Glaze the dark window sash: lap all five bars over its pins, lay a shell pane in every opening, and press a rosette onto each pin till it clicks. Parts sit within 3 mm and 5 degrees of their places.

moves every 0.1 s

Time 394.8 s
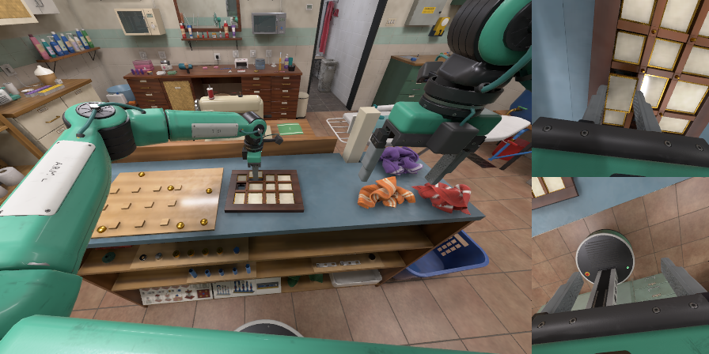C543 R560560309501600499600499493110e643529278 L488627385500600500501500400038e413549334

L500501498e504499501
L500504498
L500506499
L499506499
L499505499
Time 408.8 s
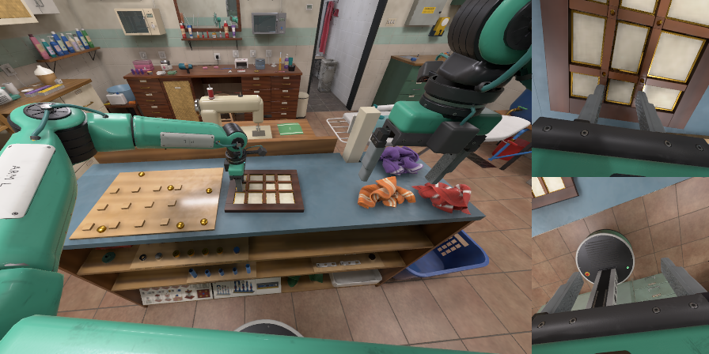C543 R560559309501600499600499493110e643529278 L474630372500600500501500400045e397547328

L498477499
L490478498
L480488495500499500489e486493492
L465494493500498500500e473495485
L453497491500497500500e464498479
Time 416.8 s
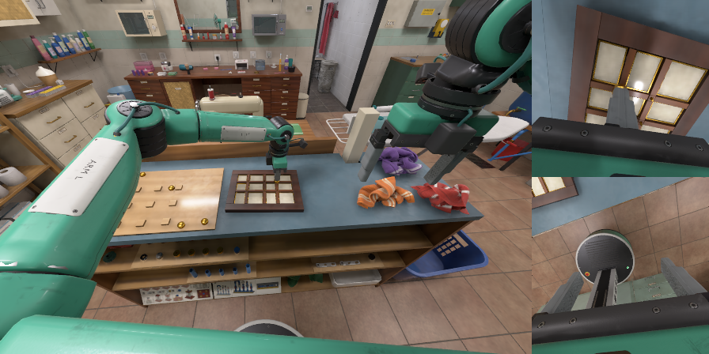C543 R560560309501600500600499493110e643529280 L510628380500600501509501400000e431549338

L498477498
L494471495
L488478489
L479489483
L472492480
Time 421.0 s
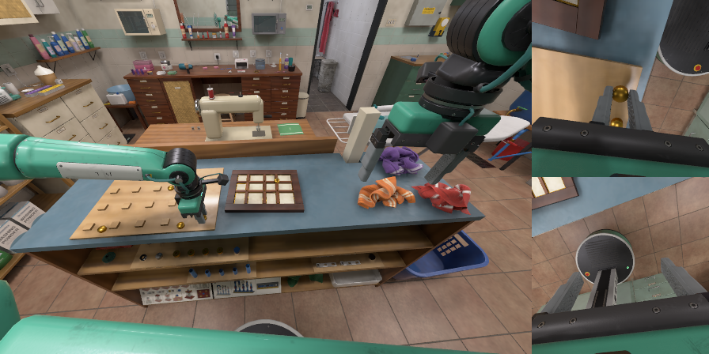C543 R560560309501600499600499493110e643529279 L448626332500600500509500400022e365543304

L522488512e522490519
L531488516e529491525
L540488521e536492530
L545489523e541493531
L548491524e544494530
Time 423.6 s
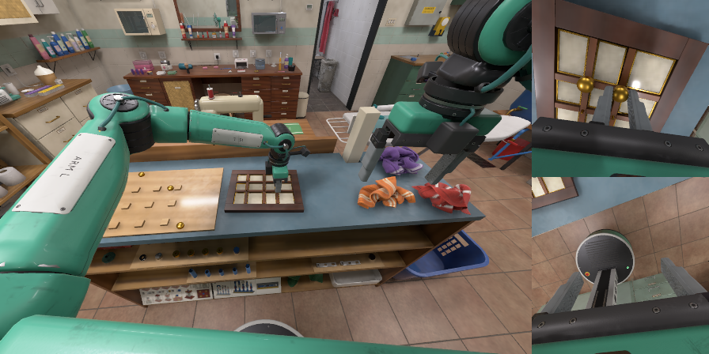C543 R560560309501600499600499493110e643529278 L510628366500600500508500400022e426546336

L499505499
L499505499
hold
hold
L499502499500500500510
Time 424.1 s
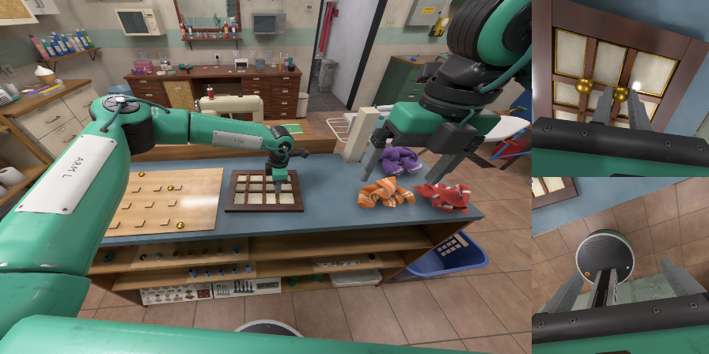C543 R560560309501600499600499493110e643529279 L510630367501600500508500400022e426546336

hold
hold
hold
L499494499
L499486499
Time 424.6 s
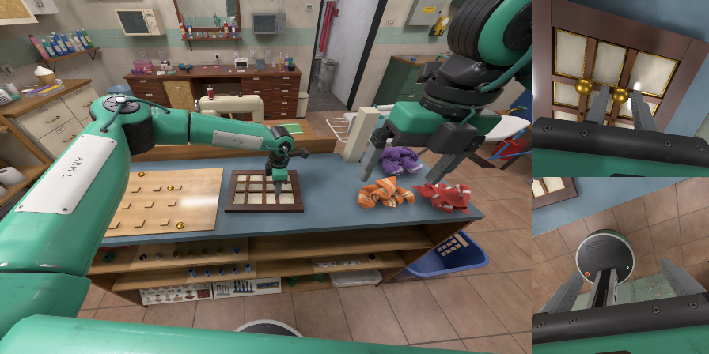C543 R560560309501600499600499493110e643529278 L510629367500600500508500400032e426546336

L500484499500500500468
L500490499
hold
hold
L499502499
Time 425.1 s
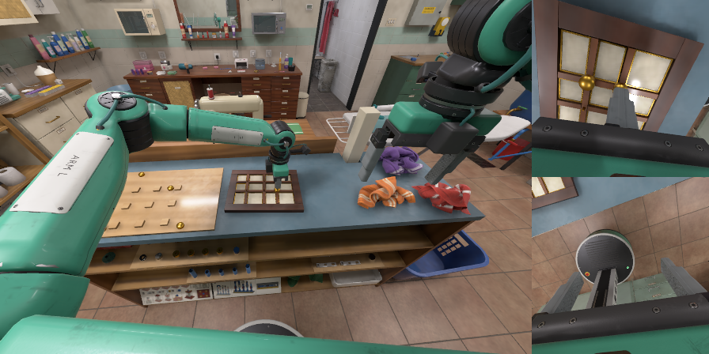C543 R560560309501600499600499493110e643529278 L510626367500600500508500400000e426545335

L499506499
L499511499
L499515499
L498518499
L498518499
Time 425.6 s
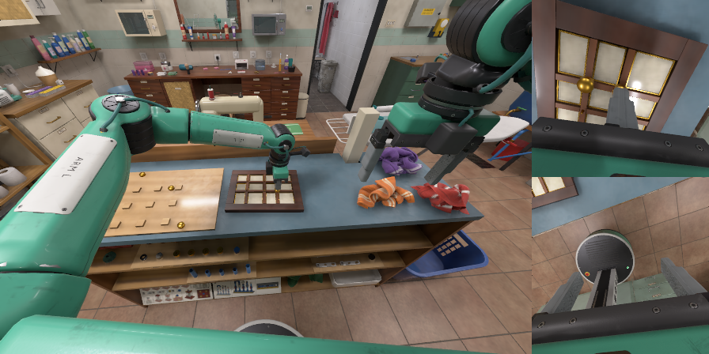C543 R560560309501600500600499493110e643529280 L510628368501600501508501400000e426546337

hold
hold
hold
L498496499499500501534
L497477499
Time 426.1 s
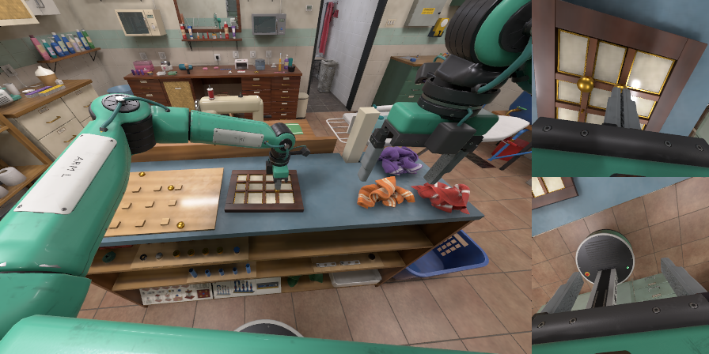C543 R560560309501600499600499493110e643529279 L510626367500600500508500400013e426546336

L493471497
L486478491
L477489486
L469492485
L461494483e461491489
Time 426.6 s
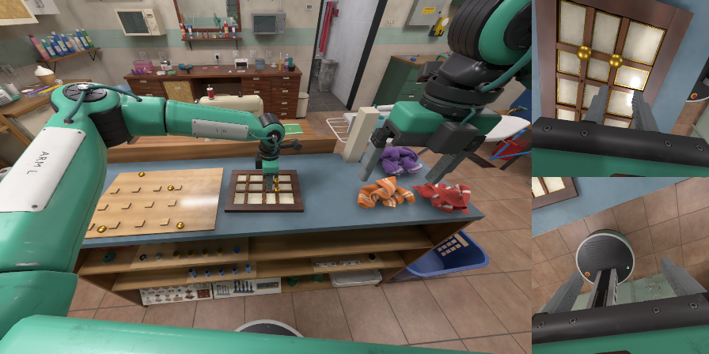C543 R559559309500600499600499493110e643529278 L499618362500600500508500400034e416540333

L455495479e457491486
L452495477e454493483
L451497477500500500500e454497481
L452498478e455499479
L452500477e456501477
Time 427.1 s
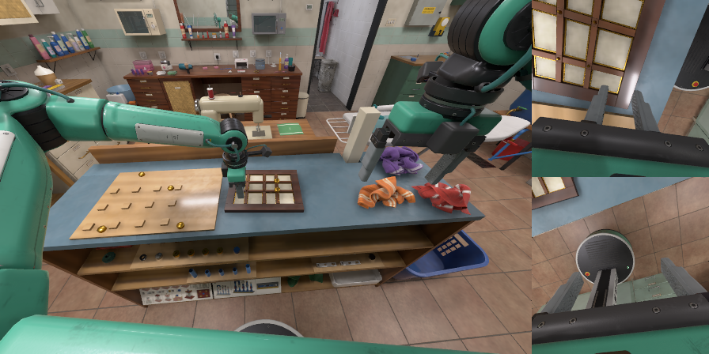C543 R560559309501600499600499493110e643529278 L475617350501600500508500400034e392536324

L452501477e456502474
L452503477e456503471
L452504477
L453504478
L453506477
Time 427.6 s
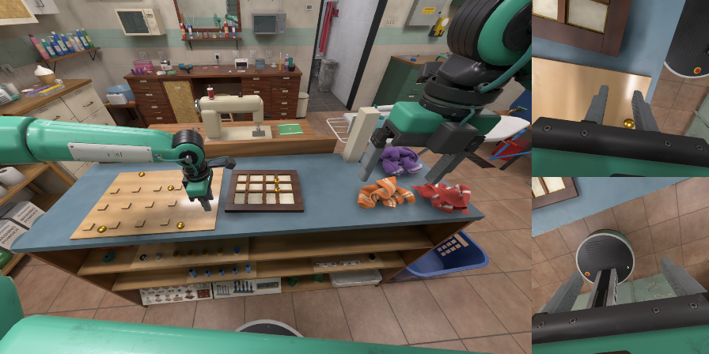C543 R560560309501600499600499493110e643529278 L451619339501600500508500400034e369539307

L454508478
L458508480
L464507483e474510467
L472507486e482507474
L480506490
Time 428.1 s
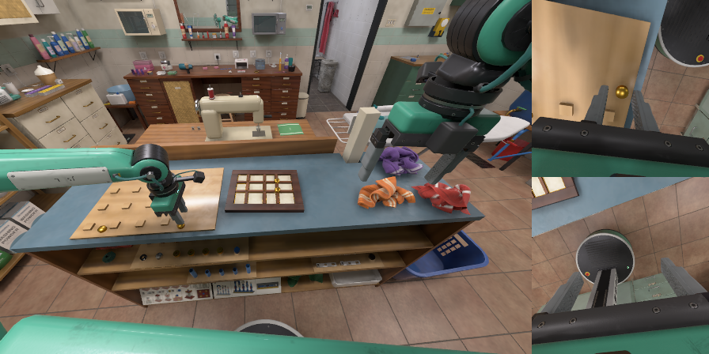C543 R560559309501600499600499493110e643529279 L432623330501600500508500400034e353545289

L487506493
L492504496
L497502497
hold
hold
hold
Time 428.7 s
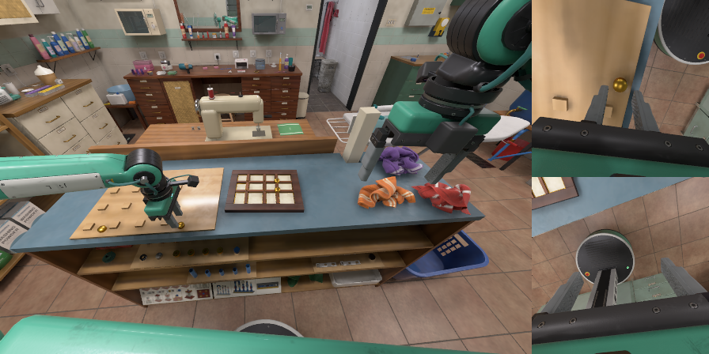C543 R560559309501600499600499493110e643529279 L429625328500600499508499400034e350547285

hold
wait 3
L501508499501500500500
L501517499
L500518499
L500513500
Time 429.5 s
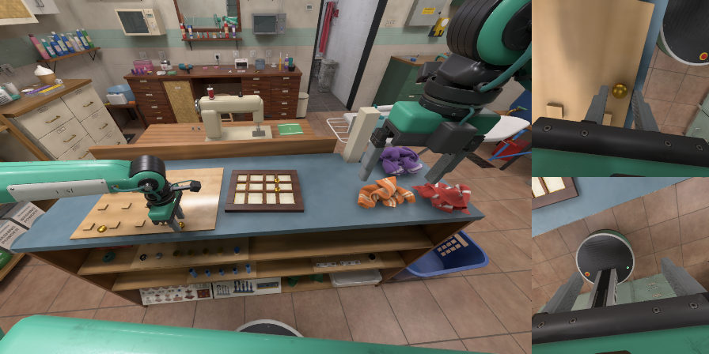C543 R560559309501600499600499493110e643529279 L429630328500600500508500400034e351549286

L500507499
L500503499
hold
hold
L501499499500500500466
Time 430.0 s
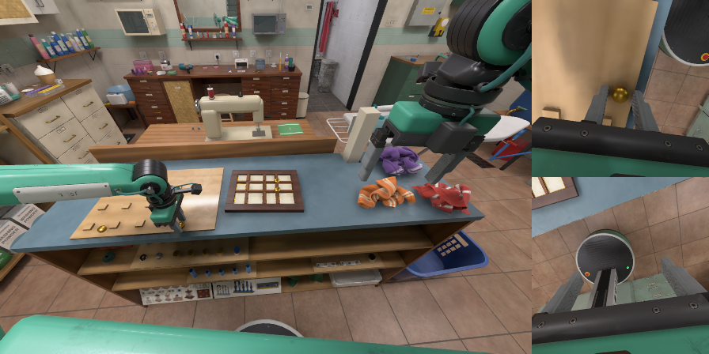C543 R560559309501600499600499493110e643529279 L429632329500600500508500400034e351550287

hold
hold
hold
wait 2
L500487499
L500477500
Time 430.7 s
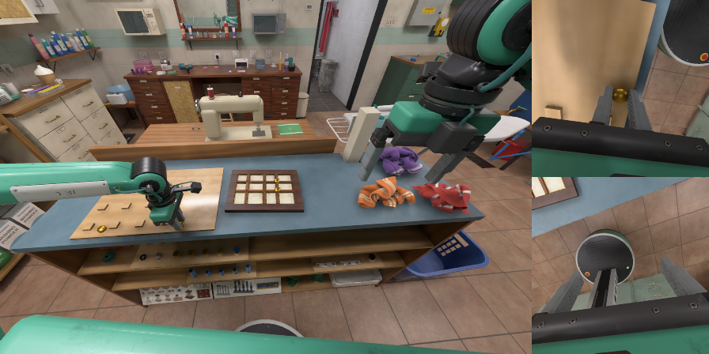C543 R560559309501600499600499493110e643529278 L429629329501600500508500400022e351549286

L505477503
L512485507e510488514
L522488514
L530488521
L538488526
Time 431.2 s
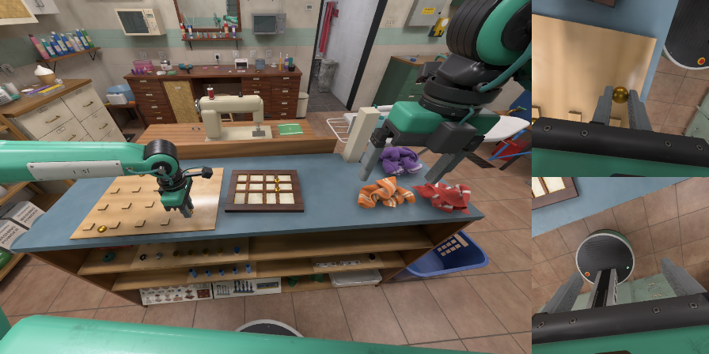C543 R560559309501600499600499493110e643529279 L439622336500600500508500400022e357543294

L543489530
L546490532e544487543
L546492532
L546493532
L545495532
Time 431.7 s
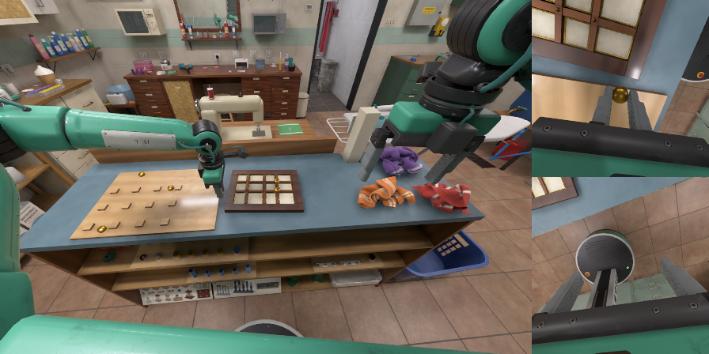C543 R560560309501600499600499493110e643529278 L463618353500600500508500400022e378538315

L545497532
L545499532e549501528
L545500532
L544502531
L539504528500500499500
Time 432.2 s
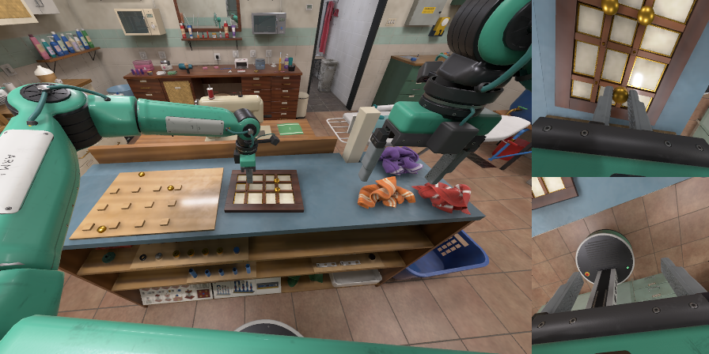C543 R560559309501600499600499493110e643529278 L486618370500600500508500400022e403539329

L533505524
L524505519
L518505514
L511504509
L506503505
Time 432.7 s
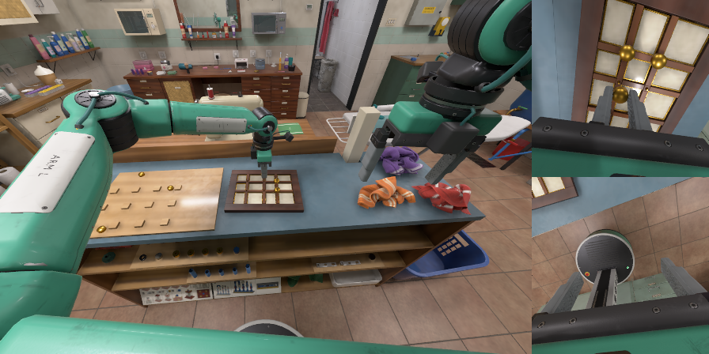C543 R560559309501600499600499493110e643529278 L497621378500600500508500400022e417543334

L502502502
hold
hold
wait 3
L498499499
hold
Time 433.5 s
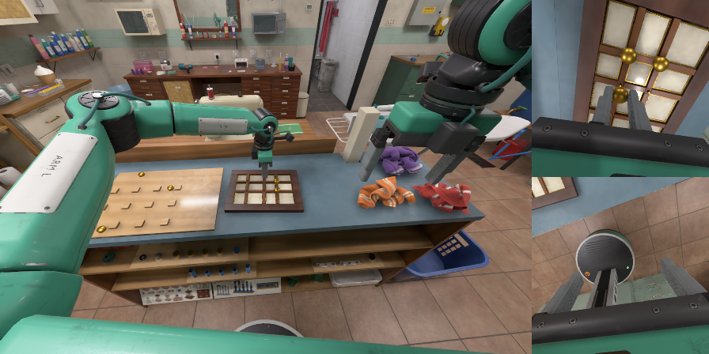C543 R560559309501600499600499493110e643529278 L497621379500600500508500400022e418544334

hold
hold
L499506498
L499513498
L499515499
L499512500
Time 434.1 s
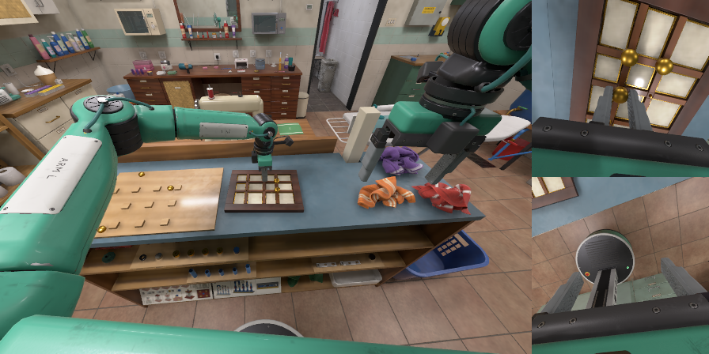C543 R560559309501600499600499493110e643529278 L497626379500600500508500400022e418546335

L499509499
L499507499
L499505499
L499504499
L499502499
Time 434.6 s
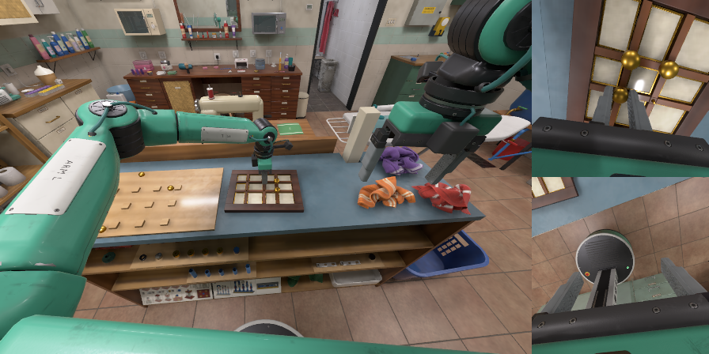C543 R560559309501600499600499493110e643529278 L497630379500600500508500400022e419548335

hold
hold
L499501499500500500510
hold
hold
hold
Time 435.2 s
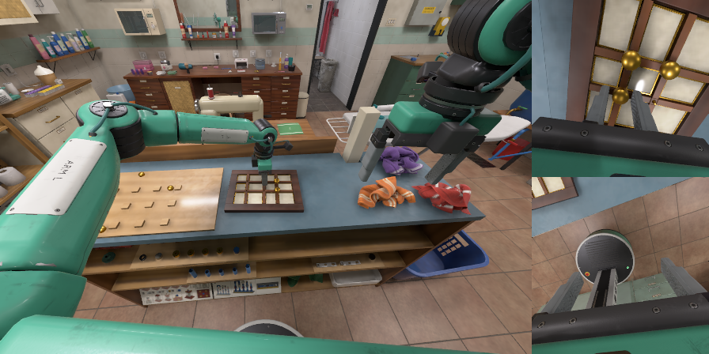C543 R560560309501600499600499493110e643529278 L497630379500600500508500400032e419549335

L499494499
L499486499e501492499
L498485499500500500468
L498491499
L499497498
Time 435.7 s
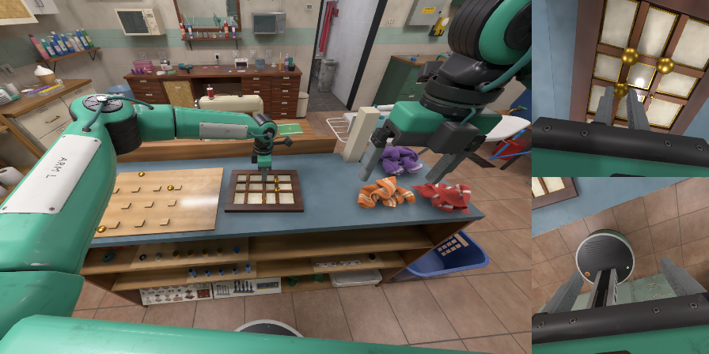C543 R560559309501600499600499493110e643529278 L497626379500600500508500400008e418546335

hold
hold
hold
L499502499
L499506499
L499512499
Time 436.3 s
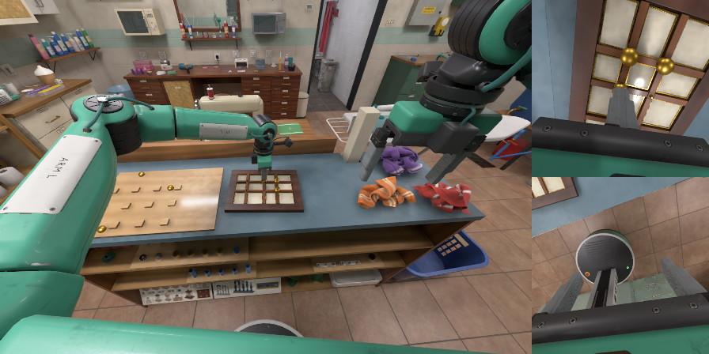C543 R560559309501600499600499493110e643529278 L497627379500600500508500400000e418546335

L499515500
L499518499
hold
hold
L499496500499500500534
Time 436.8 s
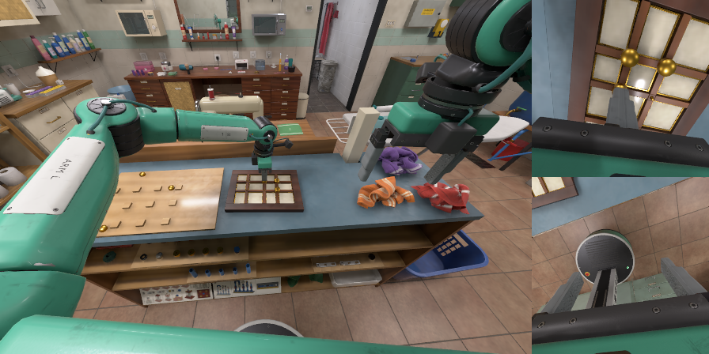C543 R560560309501600500600499493110e643529280 L497628380500600501508501400000e419547336

L498477499
L492472499
L485479496
L474488495
L465492496e473494492
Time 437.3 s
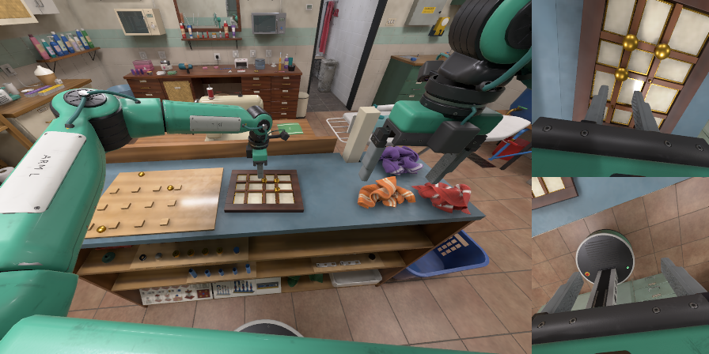C543 R560559309501600499600499493110e643529278 L491619378500600500508500400034e412542333

L454494496e464494488
L448495495e460495485
L445495494
L445496494
L445499494
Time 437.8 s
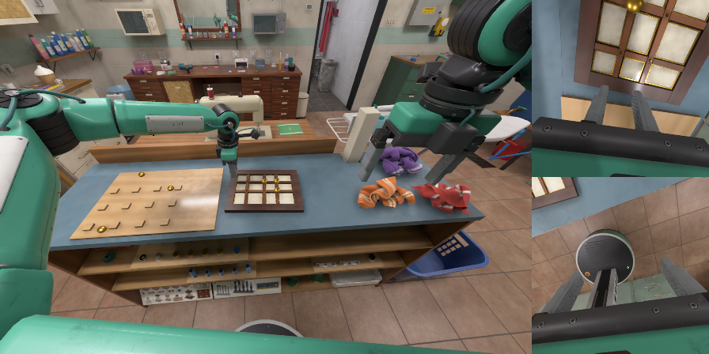C543 R560560309501600499600499493110e643529278 L466617376501600500508500400034e391540324

L445500494500500501500
L446501495
L446502495e467504476
L446504494e469504475
L446505494e470505474
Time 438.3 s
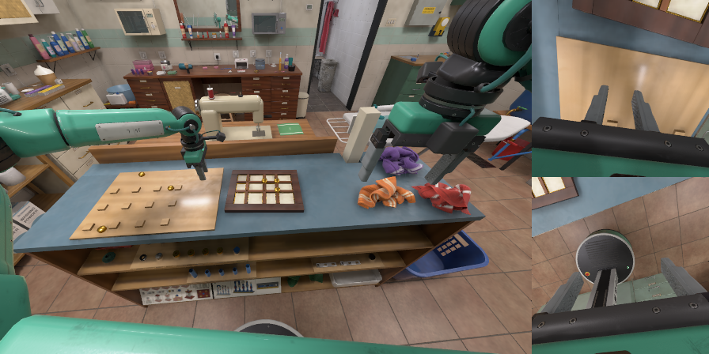C543 R560559309501600499600499493110e643529278 L437618373500600500508500400034e371542310

L446506494
L447507495
L452508495
L460508495
L469507496
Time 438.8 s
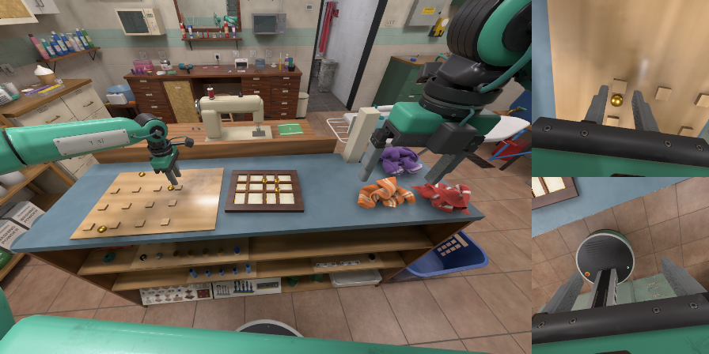C543 R560560309501600499600499493110e644529278 L412622371500600500508500400034e358547297

L477507497
L485505498
L491504499e499498498
Le501498501
L500499499
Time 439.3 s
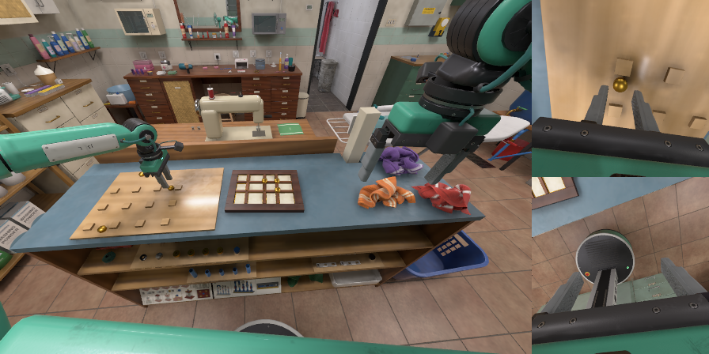C543 R560560309501600499600499493110e643529278 L404625370500600500508500400034e356548294

hold
hold
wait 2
L501499500
L502499500
hold
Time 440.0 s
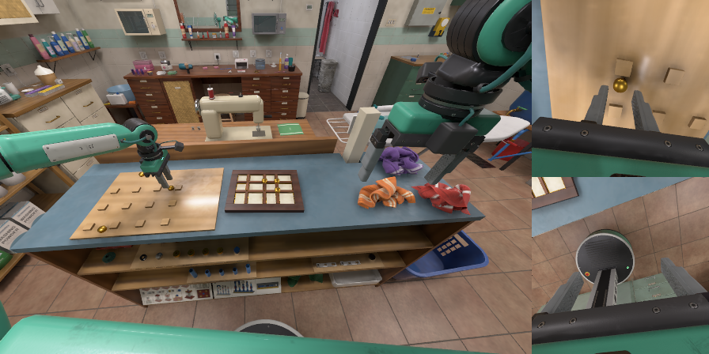C543 R560560309501600499600499493110e643529278 L404625370500600500508500400034e356548294

hold
hold
L501507499
L501514499
L501516499
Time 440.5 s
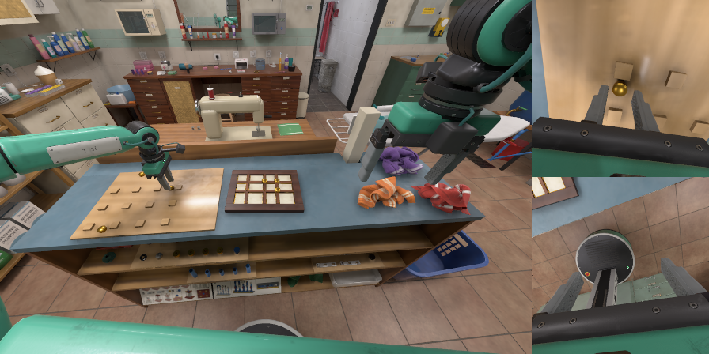C543 R560560309501600499600499493110e643529279 L405629371500600500508500400034e356549295

L500513499
L500508499
hold
hold
L501499499500500500466
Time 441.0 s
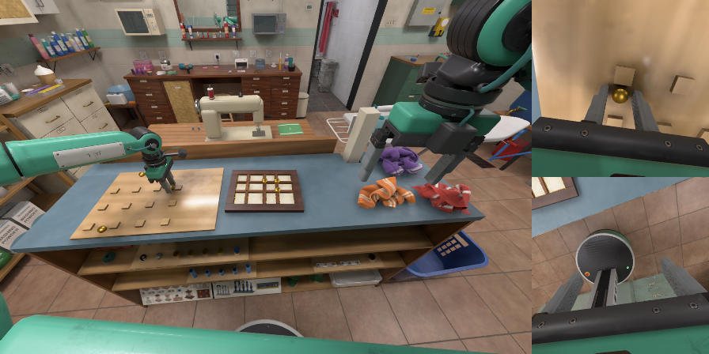C543 R560560309501600499600499493110e643529278 L405632371500600500508500400034e356551295

hold
hold
hold
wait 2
L500487498
L501476498
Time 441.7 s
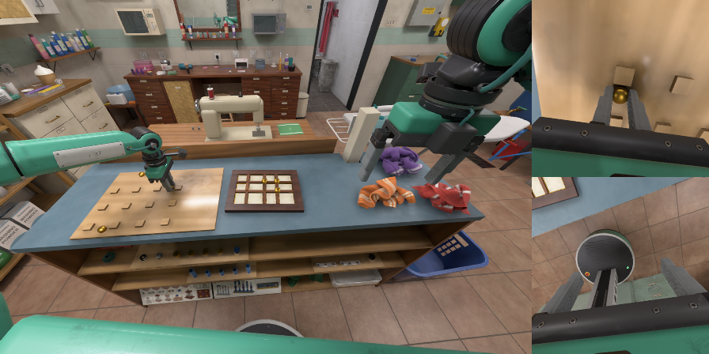C543 R560560309501600499600499493110e643529278 L405631370500600500508500400021e356550295

L507476498
L514485498
L525489499e511491513
L535489499
L545488497
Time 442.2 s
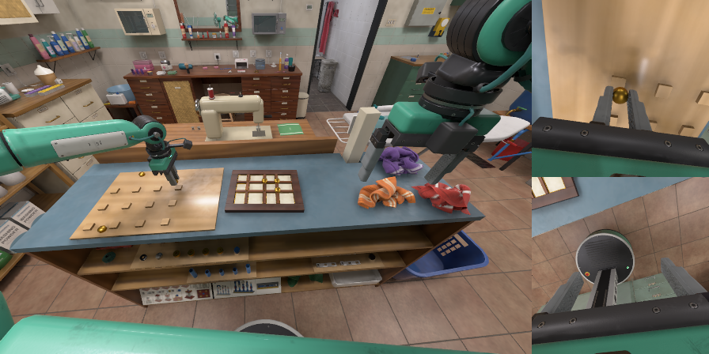C543 R560560309501600499600499493110e643529278 L414623370500600500508500400021e359546298

L552489496
L554490496e527489527
L555492496
L554492497
L555494496
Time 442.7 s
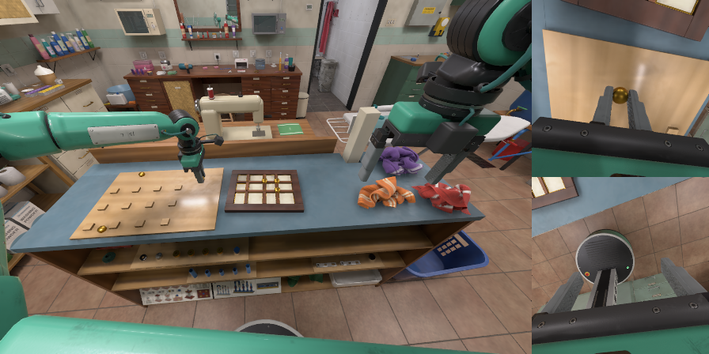C543 R560560309501600499600499493110e643529278 L442618369500600500508500400021e372541311

L554495497
L554497497e538495526
L554499497e540496525
L554500496e541497523
L554501496
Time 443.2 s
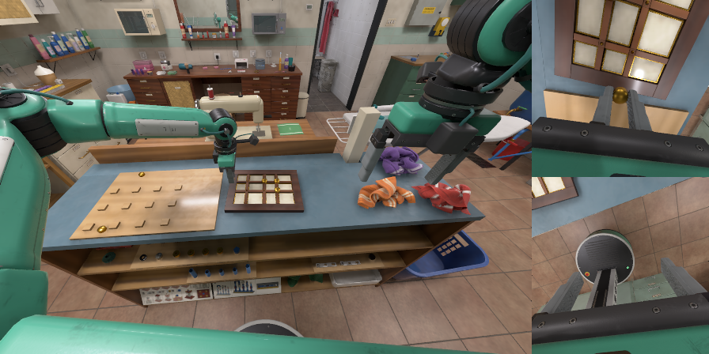C543 R560560309501600499600499493110e643529278 L470617368500600500508500400021e391539324

L553502496
L547503497
L540504497
L530504498
L523504498
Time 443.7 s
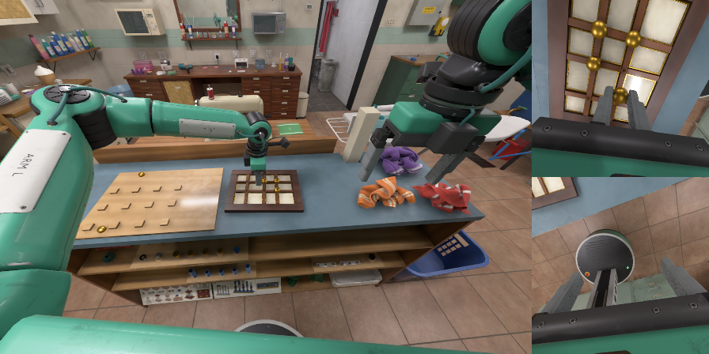C543 R560560309501600499600499493110e643529278 L493619367500600500508500400021e410540332

L515504498
L508504498
L503502499
hold
hold
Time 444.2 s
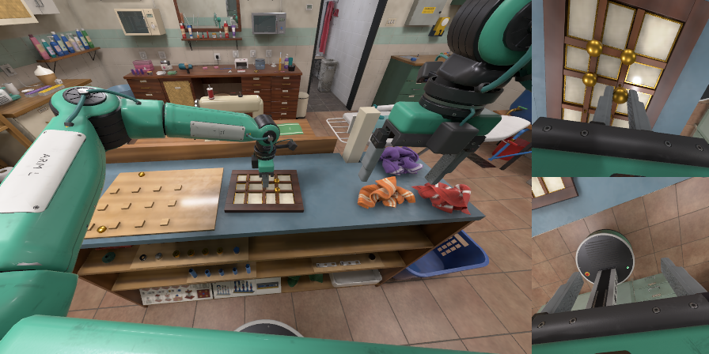C543 R560560309501600499600499493110e643529278 L498621366500600500508500400021e415542333

hold
hold
L498499499
L497499499
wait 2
L499499499
hold
L499500499
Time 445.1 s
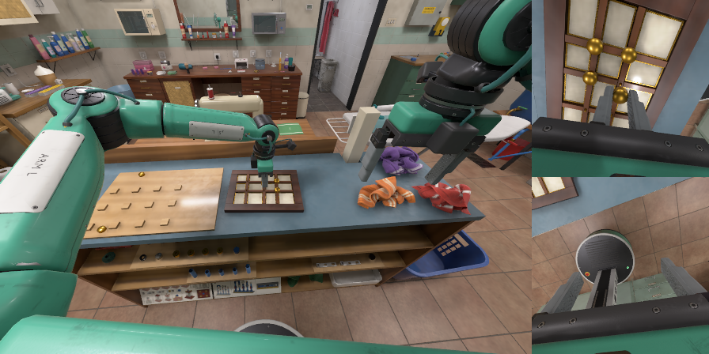C543 R560560309501600499600499493110e643529278 L497621366500600500508500400021e414542333

L499507499
L499514499e504506502
L500516499
L500513499
L499509499
